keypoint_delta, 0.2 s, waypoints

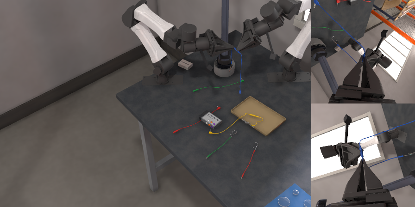R 219 1069 1372, 98 6 18, -8 99 10, 4. L 252 1067 1355, -86 50 3, -47 -78 -40, 6. Camera 1343, -6 70 71, 100 9 0

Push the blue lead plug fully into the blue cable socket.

R500500500499504500500495499 L500500500502504502497495497
